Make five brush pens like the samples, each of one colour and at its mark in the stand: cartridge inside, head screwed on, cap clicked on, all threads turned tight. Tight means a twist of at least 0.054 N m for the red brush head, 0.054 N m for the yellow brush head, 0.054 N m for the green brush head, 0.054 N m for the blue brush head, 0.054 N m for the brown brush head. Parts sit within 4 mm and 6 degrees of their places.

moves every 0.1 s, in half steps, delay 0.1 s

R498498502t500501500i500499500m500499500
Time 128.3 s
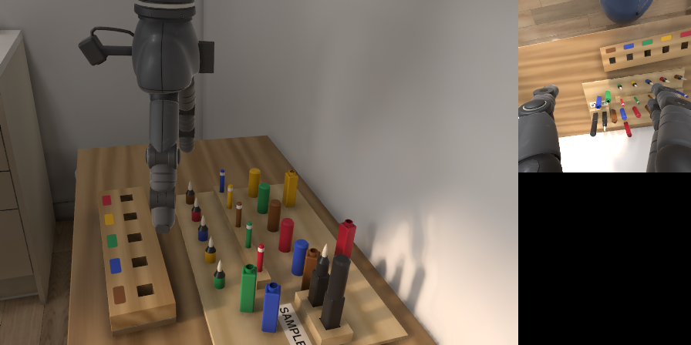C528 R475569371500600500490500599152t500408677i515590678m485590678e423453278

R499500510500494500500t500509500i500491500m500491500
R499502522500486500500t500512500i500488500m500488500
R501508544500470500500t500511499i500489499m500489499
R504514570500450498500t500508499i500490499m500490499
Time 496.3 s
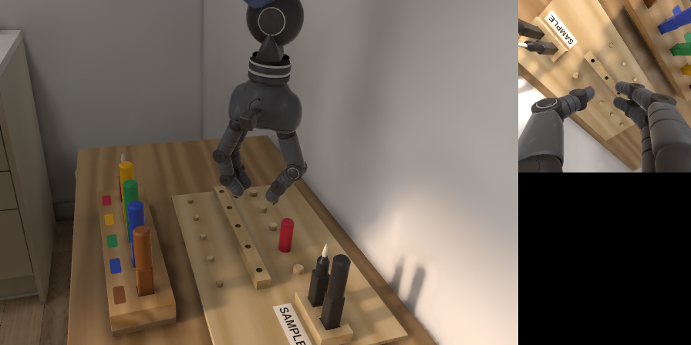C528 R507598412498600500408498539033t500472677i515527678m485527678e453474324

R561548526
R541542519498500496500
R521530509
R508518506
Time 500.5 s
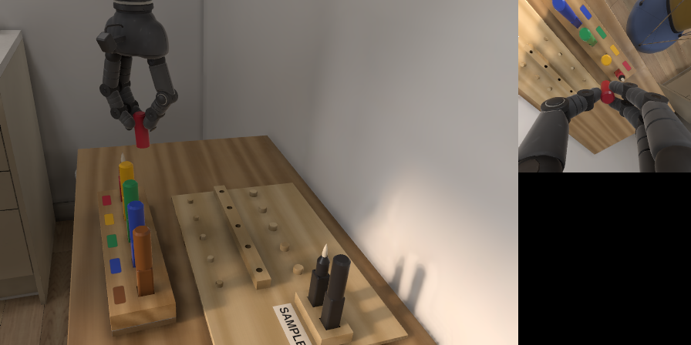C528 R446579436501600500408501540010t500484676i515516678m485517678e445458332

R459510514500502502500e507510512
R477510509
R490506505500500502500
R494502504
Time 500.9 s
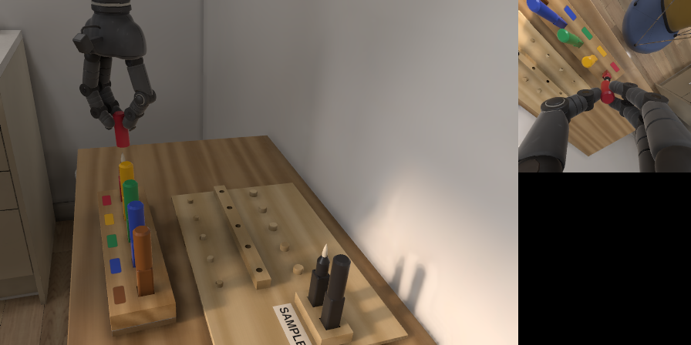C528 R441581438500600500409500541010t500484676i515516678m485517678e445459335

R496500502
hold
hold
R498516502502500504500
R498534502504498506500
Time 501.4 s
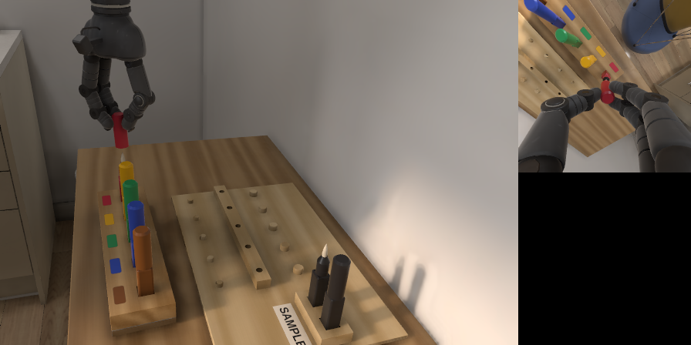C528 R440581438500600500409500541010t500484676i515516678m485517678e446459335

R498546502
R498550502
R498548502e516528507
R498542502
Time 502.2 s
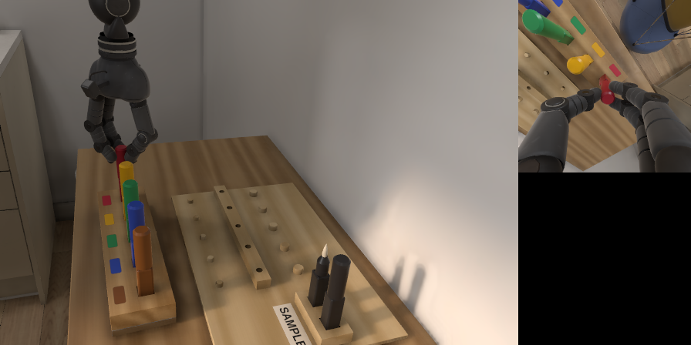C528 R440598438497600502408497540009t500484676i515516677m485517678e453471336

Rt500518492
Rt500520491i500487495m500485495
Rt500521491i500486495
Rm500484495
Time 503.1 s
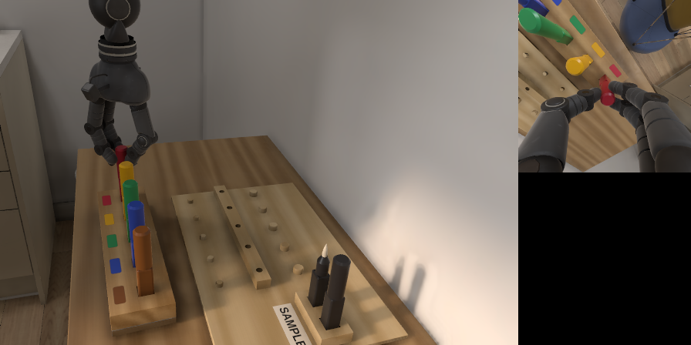C528 R440598438497600502408496540009t500484676i515516677m485517678e452471335

R496482502t500519491i500487495m500485494
R496492502t500518492m500486495
Rt500517492i500488495
hold
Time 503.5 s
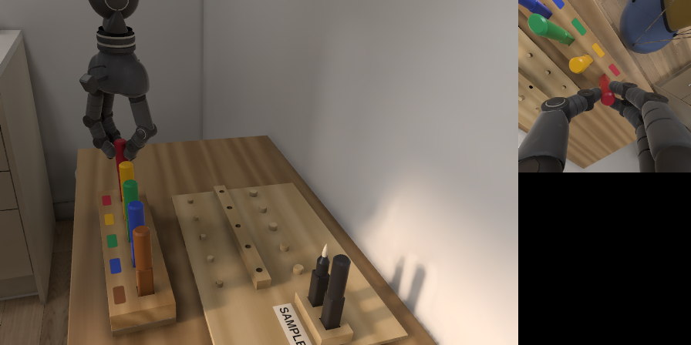C528 R440595438497600502408497540009t500484676i515516677m485517678e452470335

Rt500517493i500488496
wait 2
R498506500e502502500
R498516502t500516493i500489496m500488496e504506504
R498518502t500515493
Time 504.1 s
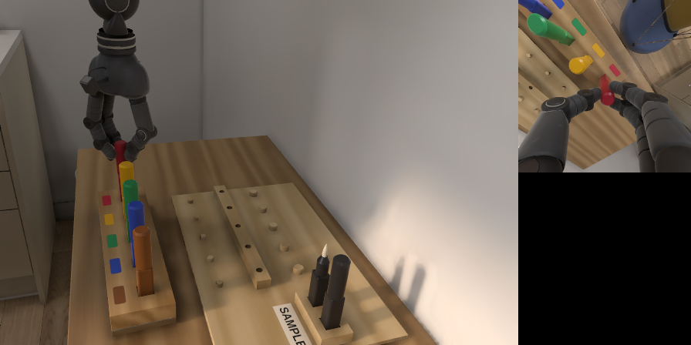C528 R440597438497600501408497540010t500484677i515516678m485517678e452470336

R498514502i500490496
R498506500
hold
hold
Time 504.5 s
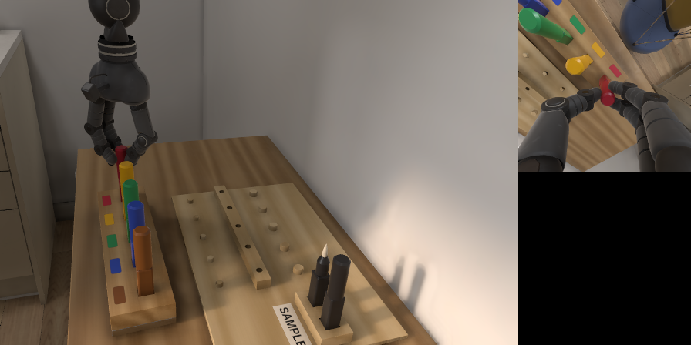C528 R440599438497600502408497540009t500484676i515515677m485517678e452471336

hold
R498504502t500508497i500495498m500494498
Rt500500501i500499500m500499500
Rt500499500i500502500m500502500
Rt500498499i500503500m500503500
Rt500497499i500505500m500504500
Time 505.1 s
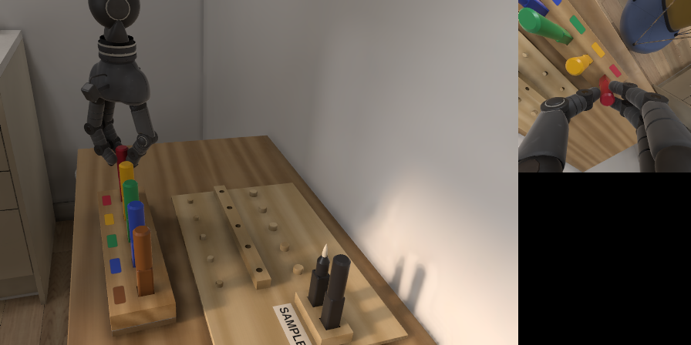C528 R440599438497600501408497540014t500481677i515517677m485519678e452471336

Rt500491499i500509500m500508500
Rt500482500i500517500m500517500
Rt500477500i500522500m500522500
Rt500480500i500520500m500519500
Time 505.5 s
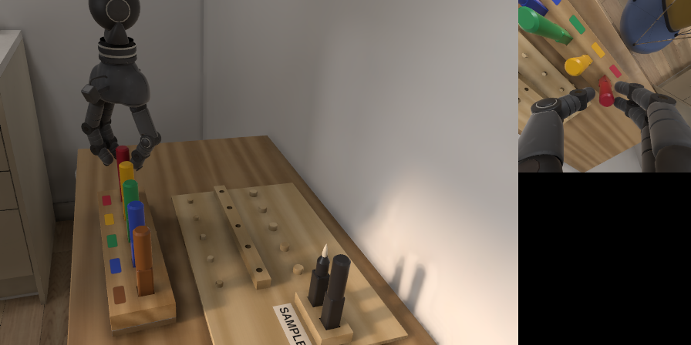C528 R440599438497600501408497540047t500465676i515533677m485534678e453471336

hold
Rt500495500
hold
hold
Ri500500501
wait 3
R498496502
R498488502
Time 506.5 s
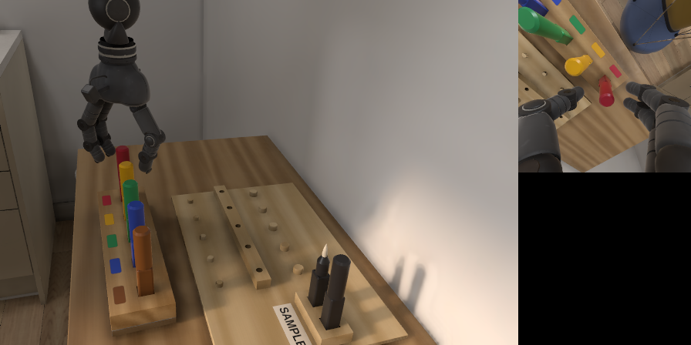C528 R440599438497600501408497540070t500453676i515545678m485545678e452471336

R498472502
R498446502
R496414502
R481404485e466444466
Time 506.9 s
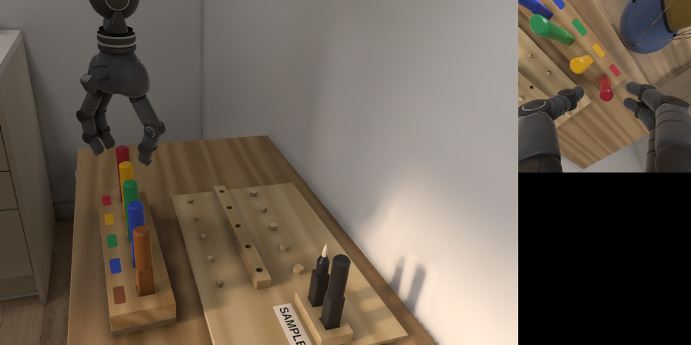C528 R440591438497600502408497540070t500453676i515545678m485545678e449465334

R456414459e461444448
R436434438498500498500
R428448427
R428462427498500500500
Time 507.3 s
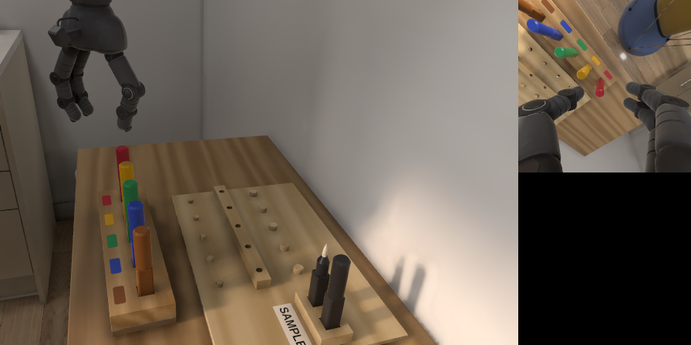C528 R432575430499600501408498540070t500453676i515545678m485545678e442456324

R432478434496500500500e474482440
R445490447e479488457
R460500463e490498469
R475506478
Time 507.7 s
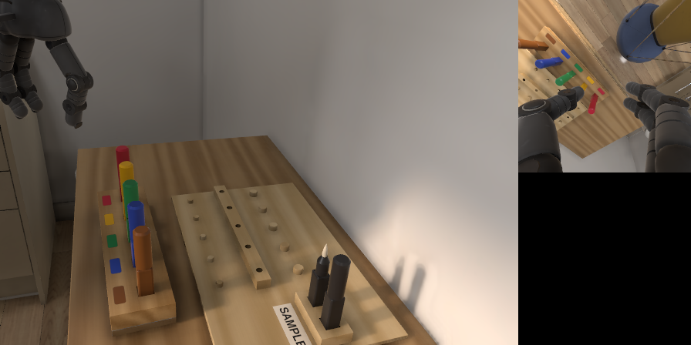C528 R418569414500600500408500540070t500453676i515545678m485545678e436451310

R487506491
R492502498
hold
R496498502
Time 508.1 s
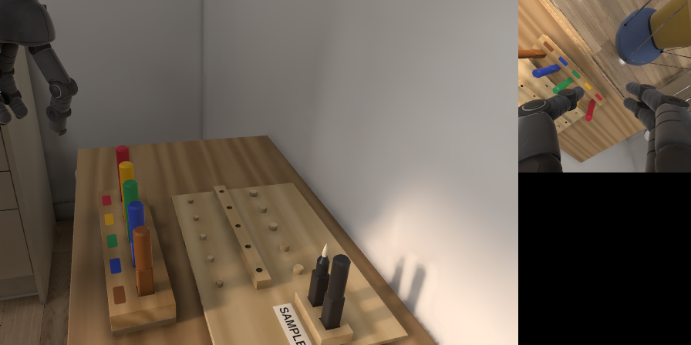C528 R416571411499600500408499540070t500453676i515545678m485545678e436451309

hold
hold
hold
hold
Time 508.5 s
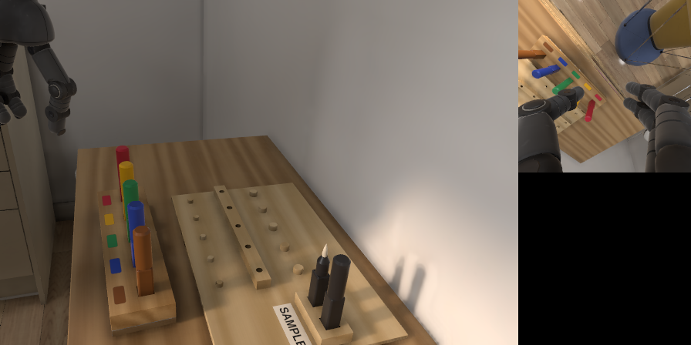C528 R415571411499600500408499540070t500453676i515545678m485545678e436451309

hold
hold
hold
hold
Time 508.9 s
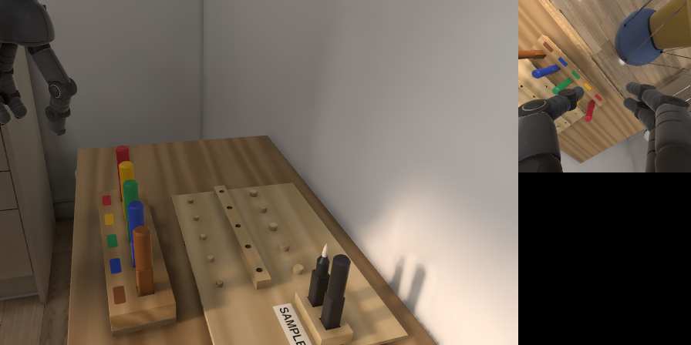C528 R415571411499600500408499540070t500453676i515545678m485545678e436451309

done
